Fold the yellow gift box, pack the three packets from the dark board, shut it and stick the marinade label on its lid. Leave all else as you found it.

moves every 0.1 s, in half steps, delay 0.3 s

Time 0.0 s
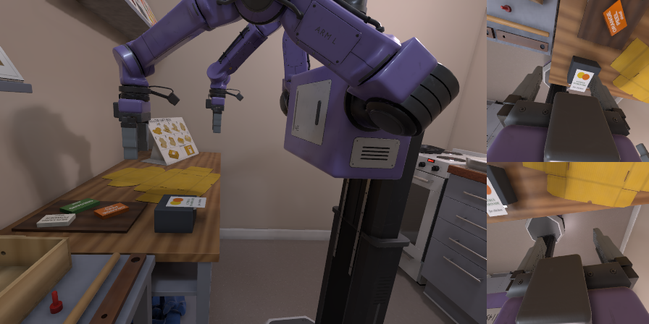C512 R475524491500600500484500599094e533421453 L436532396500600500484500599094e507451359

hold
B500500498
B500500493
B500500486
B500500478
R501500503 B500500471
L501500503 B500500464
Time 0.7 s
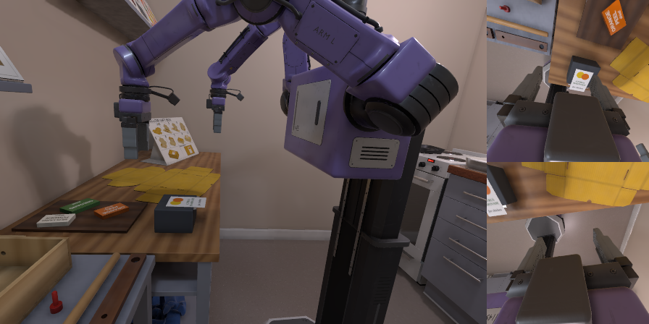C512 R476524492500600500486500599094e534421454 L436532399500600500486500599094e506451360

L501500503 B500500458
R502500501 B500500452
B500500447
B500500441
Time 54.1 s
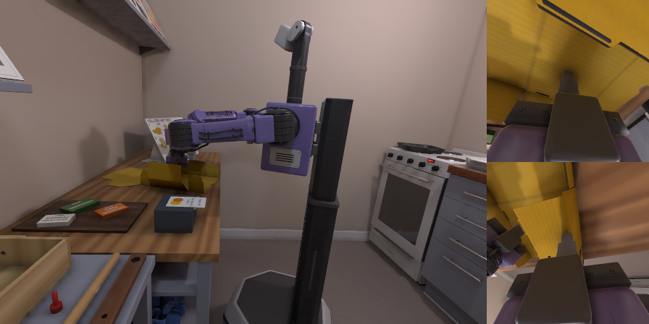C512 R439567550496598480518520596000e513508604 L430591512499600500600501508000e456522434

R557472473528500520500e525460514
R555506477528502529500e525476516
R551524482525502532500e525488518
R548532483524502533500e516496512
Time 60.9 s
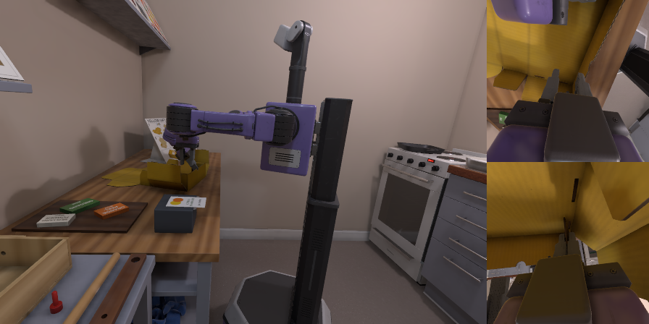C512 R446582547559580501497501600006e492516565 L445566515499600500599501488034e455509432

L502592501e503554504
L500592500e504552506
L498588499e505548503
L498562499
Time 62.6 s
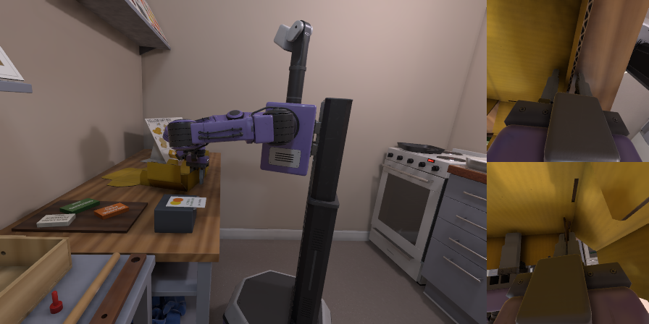C512 R446582547559581501497501600006e492516565 L452590516500600500598500482034e456522433

hold
hold
hold
L499506502
L497510501
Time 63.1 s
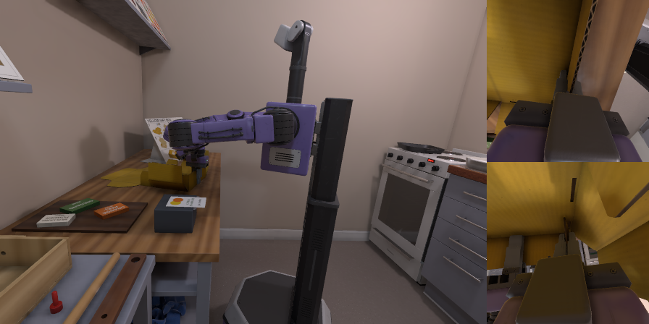C512 R446582546559581501497501600006e492516566 L452590516501600500599499483007e456522433

L497518501
L497524501
L497526501
hold
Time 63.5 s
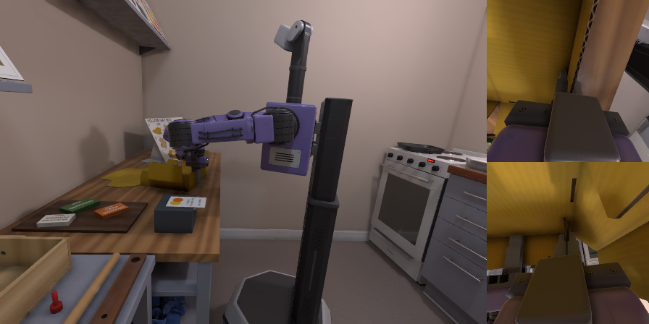C512 R446582546558581501497501600006e492516566 L452590516501600500599499483007e456522433

hold
R495504502500500500500
hold
hold
hold
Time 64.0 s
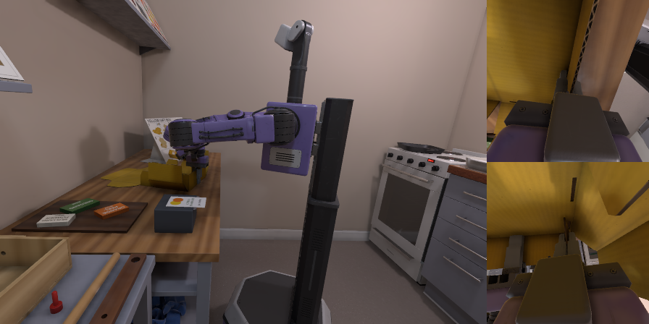C512 R446582546558582501496501600006e492515566 L452590516501600500599499483007e456522434

R495504502
R495504502500500500500
hold
hold
R495504502501500498520
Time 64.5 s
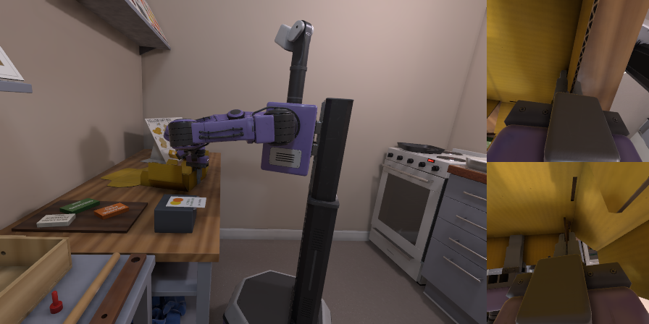C512 R446582546557582501496501600006e492515567 L452590516500600500599500483007e456522434

L497526501
hold
hold
hold
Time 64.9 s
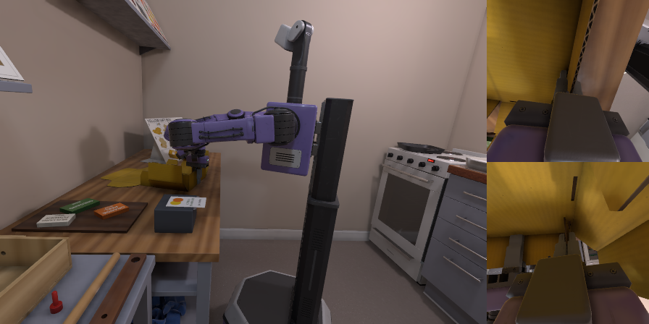C512 R446582546557582501496502600025e492515567 L452590516499600500599501483007e456522433

R485484504502502505500
R468450507504502520500
R448422511503494532500
R439410513499484539500
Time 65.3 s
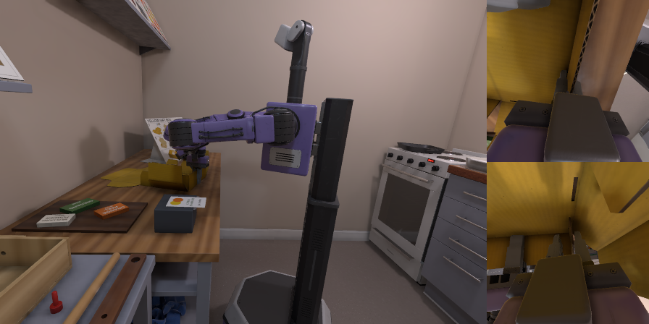C512 R446581546557582501496501600026e492515567 L452590516499600500599501483007e456522433

R438426515496468538500e511450527
R440450516493452534500e510472525
R445478518491438529500e509492524
R449494518491432524500e507504523
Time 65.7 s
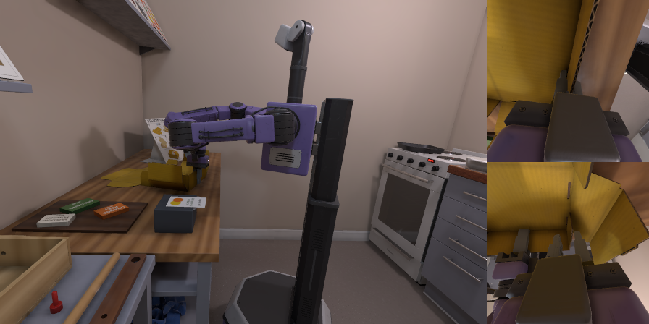C512 R437567548538592506488499599026e494503572 L452590516499600500599501483007e456522433

R452502517492430521500
R455506516491430520500
R455506516491428520500
R456508515491428520500
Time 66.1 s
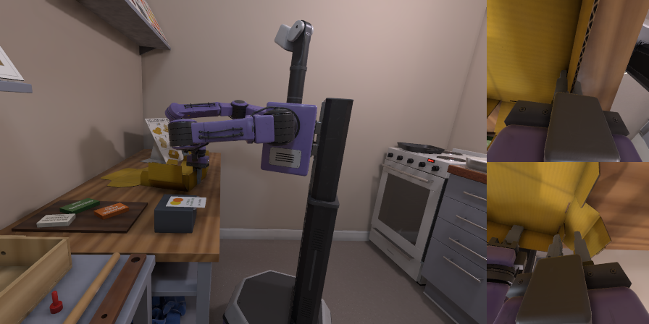C512 R429564551519597512452499588026e495503576 L452590516499600500599501483007e456522433

R456508515491428520500e512520532
R455506512491430520500e509522528
R455506512492430518500e513526528
R456506513492430518500e510526525
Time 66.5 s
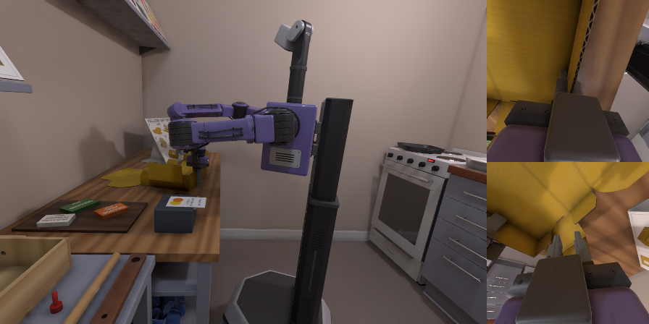C512 R421564553502599511420495559026e496505580 L452590516499600500599501483007e456522433

R465506508493444514500
R477506507498466510500
R488504503
R495504502499498502500
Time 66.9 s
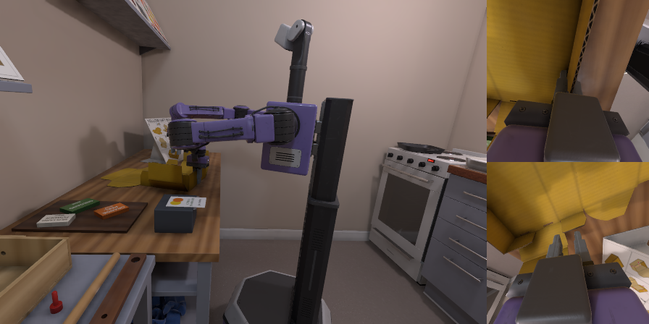C512 R415564555489599504403488523026e498509584 L452590516499600500599501483007e456522433

hold
hold
hold
hold
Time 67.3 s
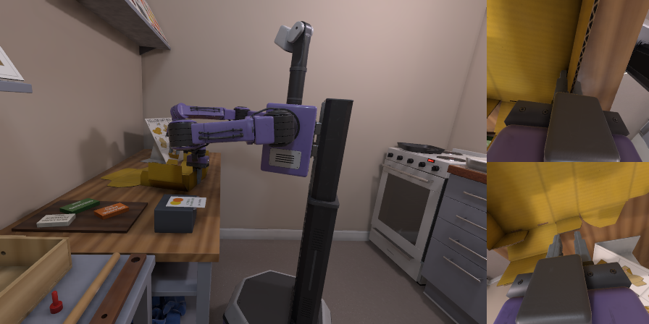C512 R414564555486599503403486518026e499510585 L452590516499600500599501483007e456523433

hold
R496506505
hold
hold
R495506502
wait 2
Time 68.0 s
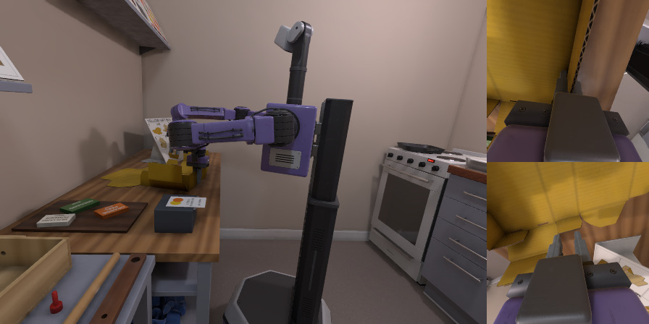C512 R414565555486599503403486518026e499510586 L452590516499600500599501483007e456523433

R487526500500498500540
R478548499500496500540
R476568500500496500540
R482572500500496500520
R490576502e498538490
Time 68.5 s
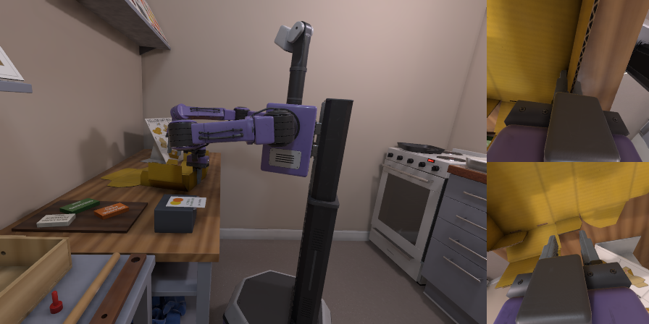C512 R413568555486599503403486517066e498511584 L452590516499600500599501483007e456523433

R495572502
R502554501
R509532500
R513506500499500497500
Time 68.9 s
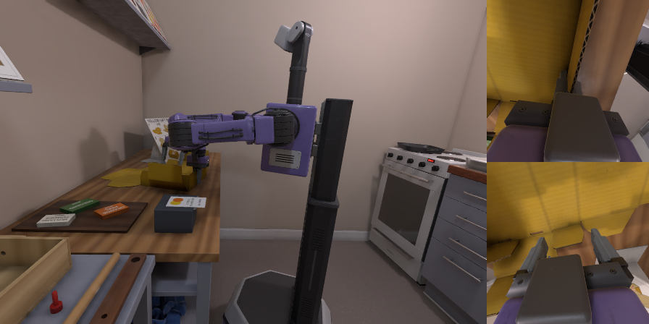C512 R411580554486599502402486515086e497517581 L452590516499600500599501483007e456522433

R516488499498500495500
R518478500499500493500
R523474498499500493500
R530474497497500492500 L497526501499502497500
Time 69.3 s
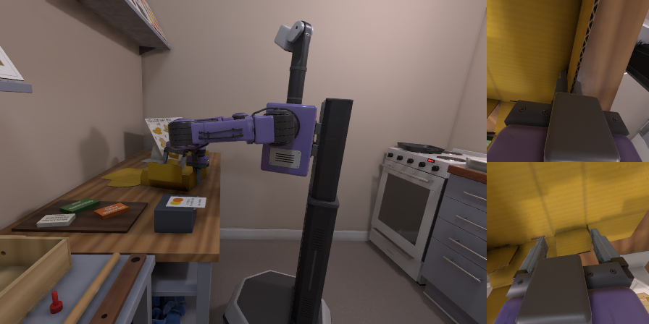C512 R413582554487599502402486515087e498518583 L452590516499600500599501483007e456522433

R537476495498500490500e510488522
R545478494499500488500e513490524 L496526500
R550482492498500486500
R554488492498500486500
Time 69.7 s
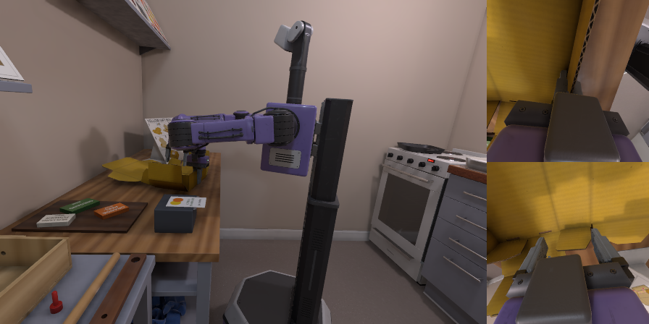C512 R418576553489599502402489516088e500514587 L453590516499600500598501482007e456522433

R557494491498500486500
R557502491498500486500
R557510491496500485500
R552518493496500485500
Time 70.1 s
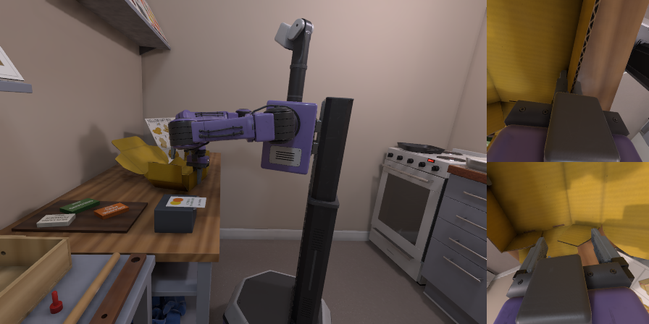C512 R427572552494600501401494516087e503512592 L453590516499600500598501482007e456522434

R545526494e510508516
R537530497499500488500e509512513
R529532498499500488500e506516507 L496524500
R515534501499500493500 L496516500
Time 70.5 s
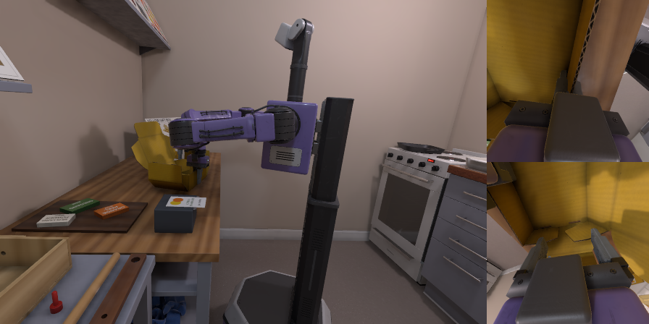C512 R436572550499600500401499516086e506510596 L453590516499600500598501482007e456522434

R504536502 L496508500
R498534504499500497500 L496506500
hold
hold
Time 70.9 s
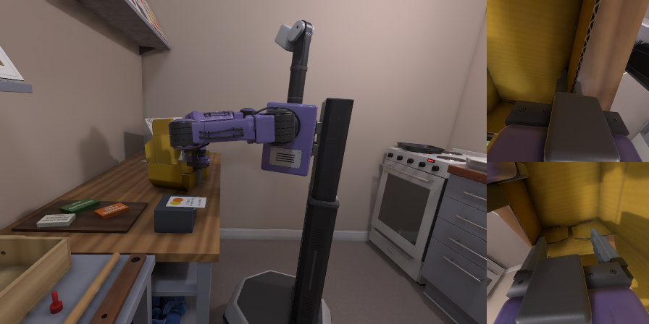C512 R440573549499600500401499516086e507511598 L453590516499600500598501482007e456522433

hold
L496506500498500499539
hold
hold
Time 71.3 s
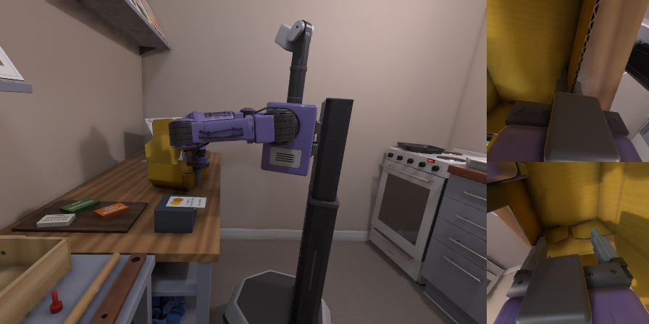C512 R440573549499600500401499516085e508511599 L453590516499600500598501482007e456522433

hold
L492496503
L495458502
L495416502e495456491
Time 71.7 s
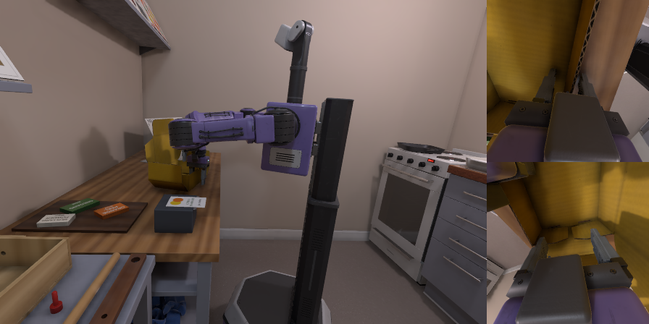C512 R440573549499600501401499516085e508511598 L453590516499600500598501482046e456522434

L495382502501498498500e495440491
Re498512499 L495376497501494498500e497432488
L483384479504478495500e501430470
L474402457506462492500e506442441
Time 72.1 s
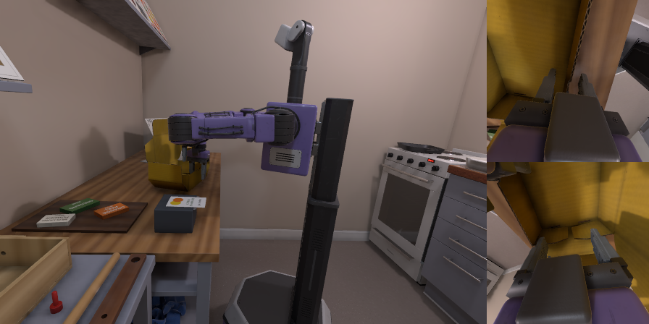C512 R440573549499600501401499516085e507511598 L453579516499600500598501483046e455516433

L462424436510446489500e511456419
L456442424511436490500e517472407
L452454418514432489500
L450458417514430489500
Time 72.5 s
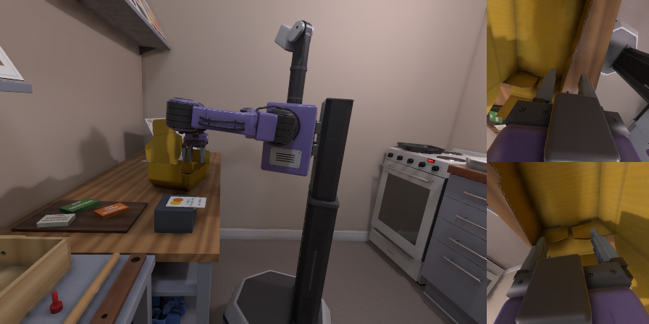C512 R440573549499600500401499516085e507511598 L450560510502600504600498501046e456505424

L451464420516430490500
L451472422518432491500
L449482425521434492500e547514405
L447492429525436494500
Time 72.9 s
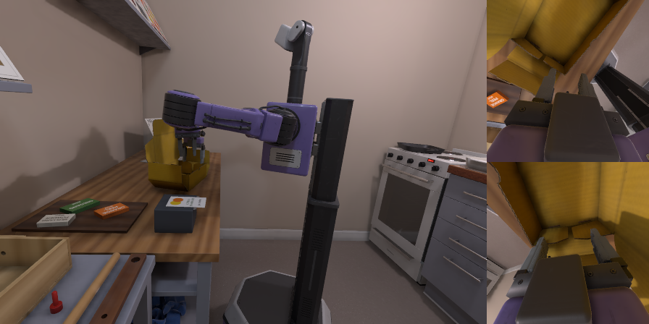C512 R440573549499600501401499516085e507511598 L443551495503599515591491541046e461502406

L448504432530436497500
L448512436533438500500
L449520439537440502500
L448524440538442504500
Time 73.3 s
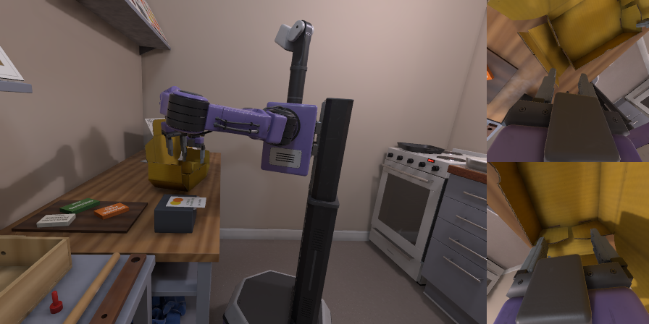C512 R440573549499600501401499516085e507511598 L435549482498595530568480571046e470504390

L447528440540442505500
L446528441540442505500
L448542445542444504500
L454558452544450501500
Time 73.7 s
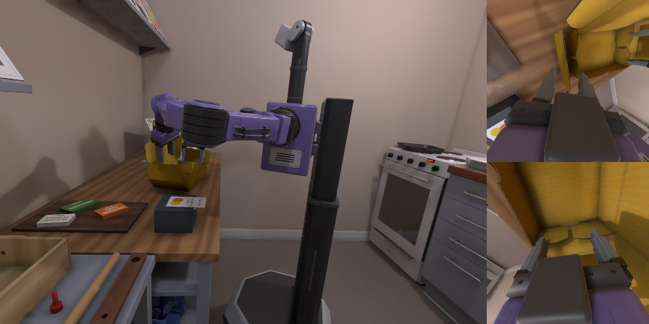C512 R440573549499600501401499516085e507511598 L427552471482586547540463584046e483509376

L469586477546464497500
L483604508545482494500
L498608547540492494500
L505594580533498496500
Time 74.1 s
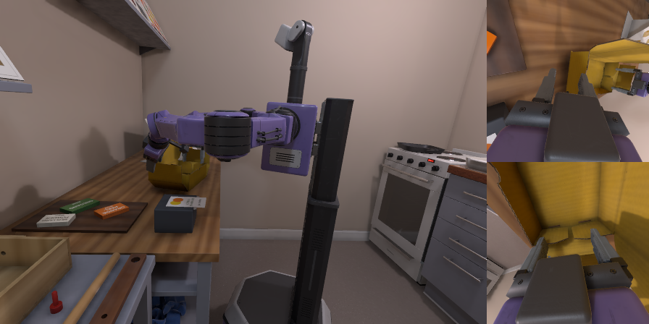C512 R440573549499600501401499516085e507511598 L420560462464572560515441580046e495512368

L511564600521500497500
L513532605e442522539
L512500592496502500500
L511480576482502500500
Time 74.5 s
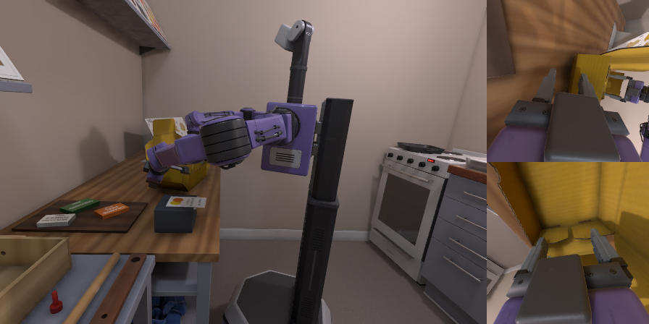C512 R440573549499600501401499516085e507511598 L421576473464559572511426566046e490516372

L509478566468502503500
L507480565455502506500
L506488567446500508500
L504496566443500509500
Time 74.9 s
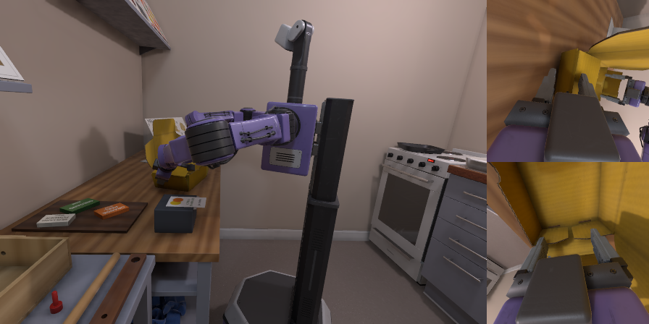C512 R440573549499600501401499516085e507511598 L423573486463563569511430570046e482517377

L501510549440500510500
L498522532440500510500
L495534515440500510500e445484594
L494544508445500509500
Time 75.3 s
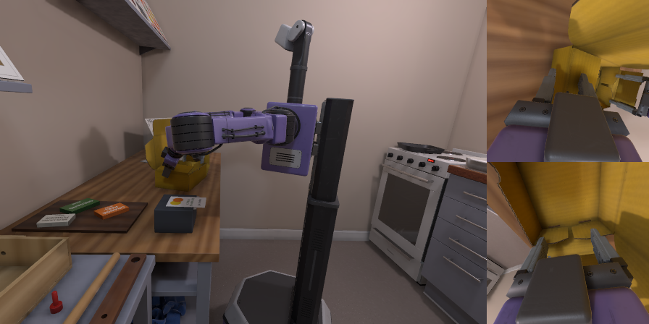C512 R440573549499600501401499516085e507511598 L425571496460579547514455588046e469514391

L494552504448500507500
L494556499455500506500
L493552492470500503500
L493548488
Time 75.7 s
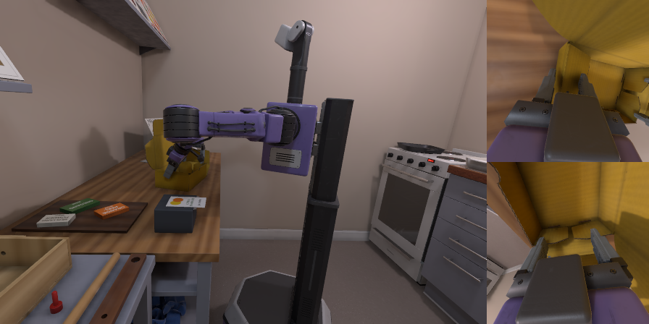C512 R440573549499600501401499516085e507511598 L425577497455587519516487598046e460511406

L493534488
hold
hold
hold
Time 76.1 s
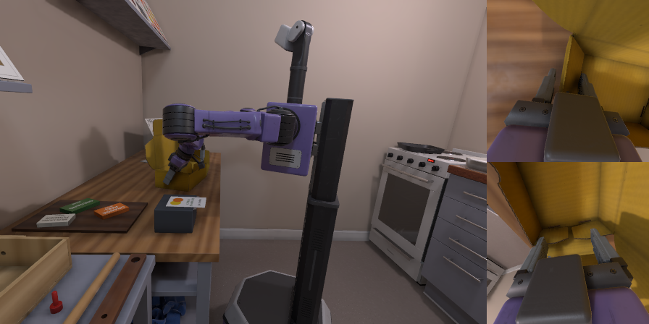C512 R440573549499600500401499516085e507511598 L425584496453588508516499599046e458512412

hold
hold
L491506496499500506465
L489504490500500513500
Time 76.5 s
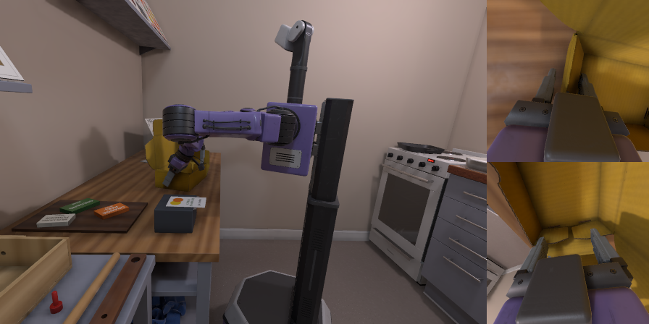C512 R440573549499600500401499516085e507511598 L425585495453588508516499599046e458512411

L489510490
L489518490e503514495
L491524496
L491528496
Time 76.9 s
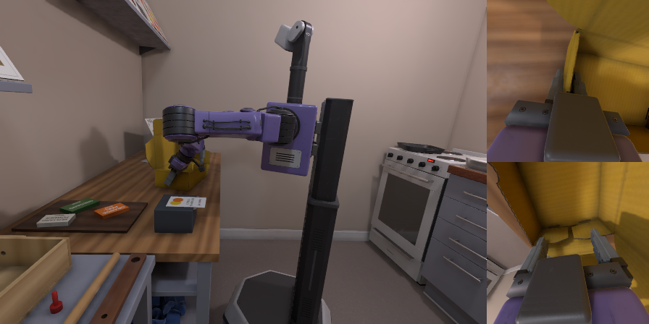C512 R440573549499600500401499516085e507511598 L424586495449586509516499599016e459513410

hold
hold
L492518498
L492510498499500502500
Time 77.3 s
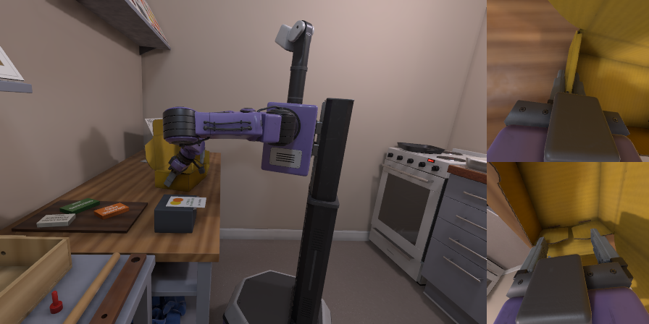C512 R440573549499600500401499516085e507511598 L424586494448585509516499599014e459514410

L492508498
hold
L492516498
L492524498
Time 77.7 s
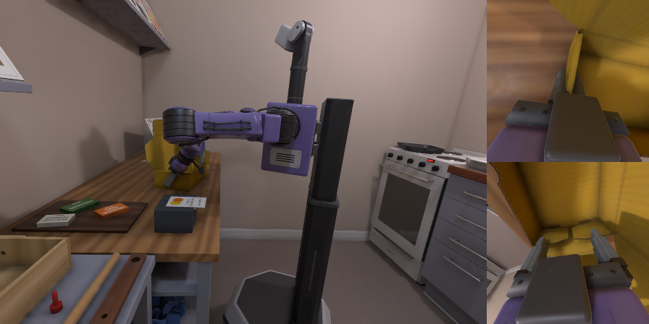C512 R440573549499600500401499516085e507511598 L424586494448585509516500599014e459513410

L492530498
L492536498
hold
L492536498
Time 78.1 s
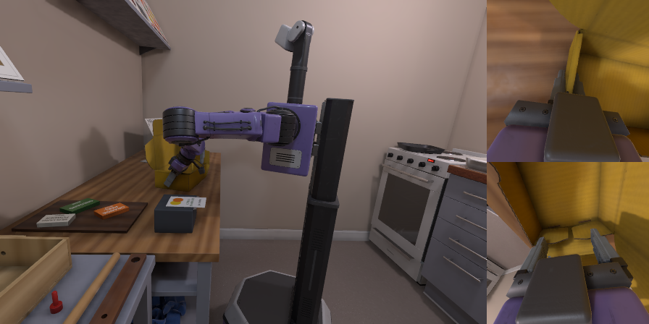C512 R440573549499600500401499516085e507511598 L424586494448585509516500599014e459513411

hold
hold
hold
hold
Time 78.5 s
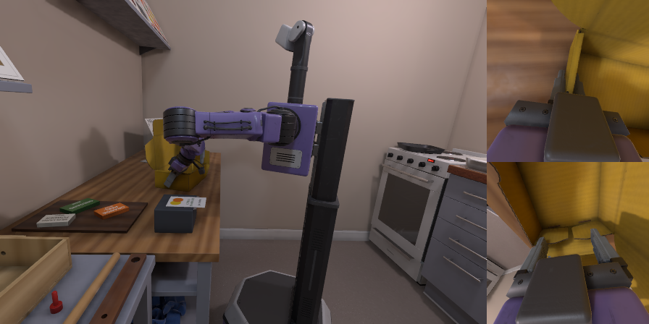C512 R440573549499600500401499516086e507511598 L424587494449585508516500599014e459514411

hold
hold
hold
L491532500
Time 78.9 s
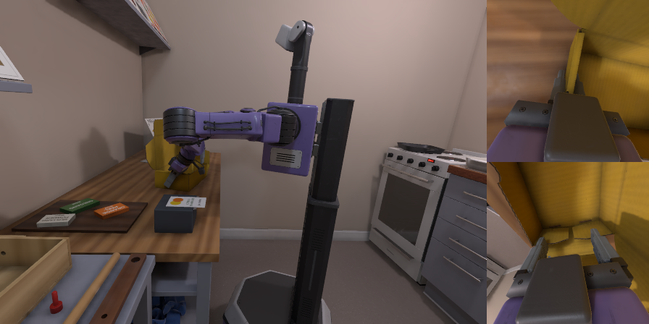C512 R440573549500600500401500516086e507511598 L424587494449586508515500599014e459514411

hold
hold
hold
hold
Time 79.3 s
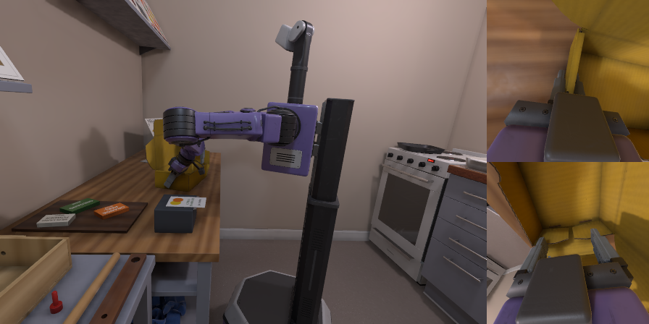C512 R440573549500600500401500516086e507511598 L424587494449586508515500599014e459514411

hold
R500486504501500498460 L491532500498500504503
R506438505499502497500e512468512
R509396509496510500500e520448518 Le501518503
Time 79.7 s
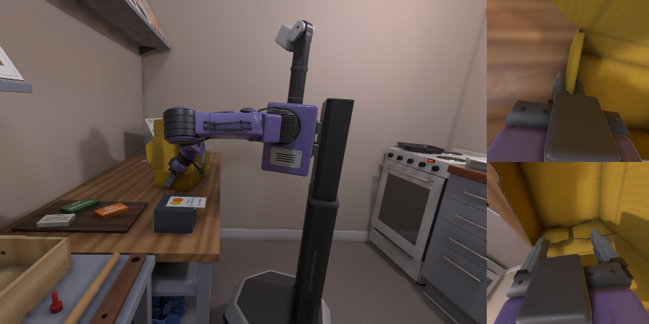C512 R440573549500600500401500516085e507511598 L424587494449586508516499599014e459514411

R512380512492520503500e528442524
R514408522487538505500e539454534
R513440535482556505500e552472544
R511466543478568505500e560488550 L489520499
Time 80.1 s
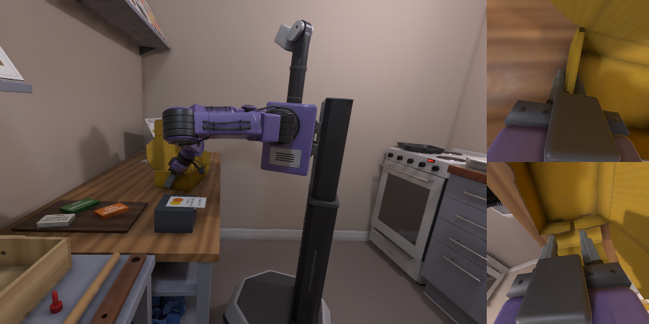C512 R443559550500600498402500521045e510504601 L425588494450586508516500599017e459514411

R509480546477570507500e565496550 L489512499501500507500
R507486547474570508500e567504549 L489510499
R505492546474568508500
R501494549471568506500
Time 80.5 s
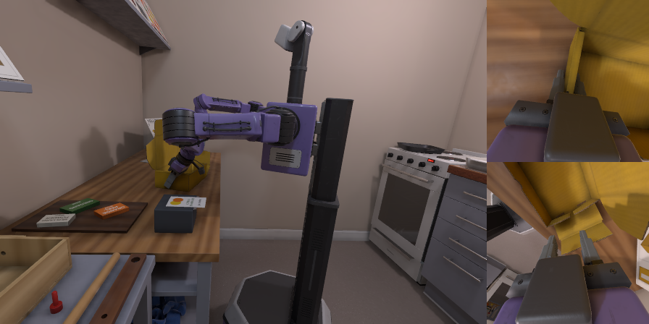C512 R446550557493599487416501554045e520500609 L425588494450586508516500599017e459514410

R496500551469568505500
R490508555466566506500
R484514557464564507500
R479522559460562506500e557534524
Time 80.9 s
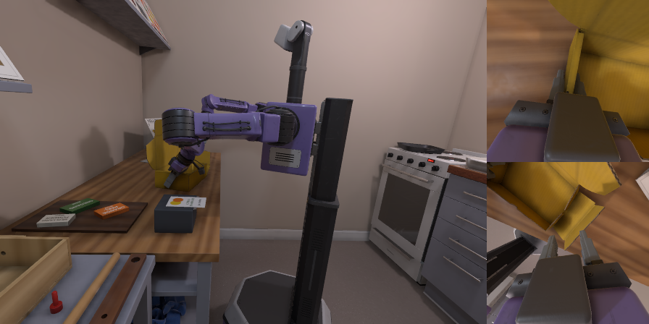C512 R447549565480595476445509583045e532502616 L424587494449586509516500599017e459514410

R473526562457562506500
R470528563457560506500
R469534565457560506500
R471550557453554507500
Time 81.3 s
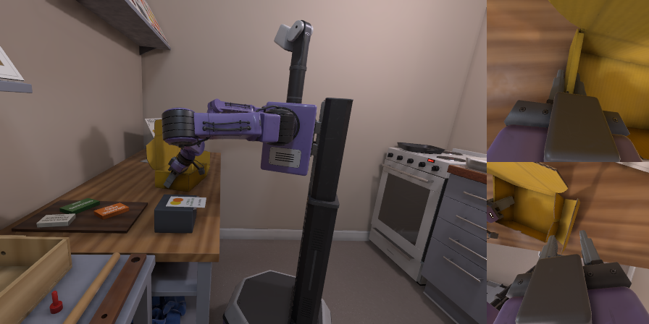C512 R444551575466587465479529593045e542507621 L424587494449585509516500599017e459514410

R474570545448548507500
R480594515448532507500
R483608481453516507500
R484602435462506506500e477554492
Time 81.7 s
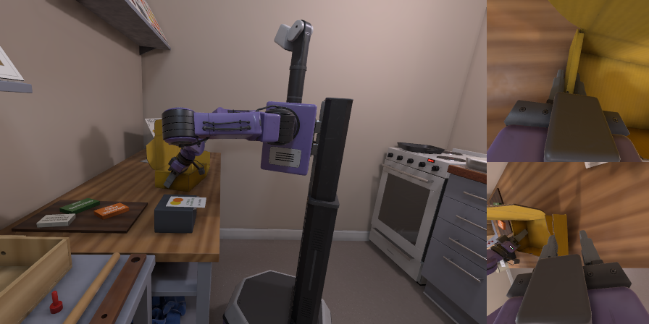C512 R440559585449575456508554584045e549511623 L424587494449585509516500599017e459514410

R480582402471502504500e466548488
R479550384483500503500e462536487
R480522387495498502500e459514488
R484496406506498501500e460486490
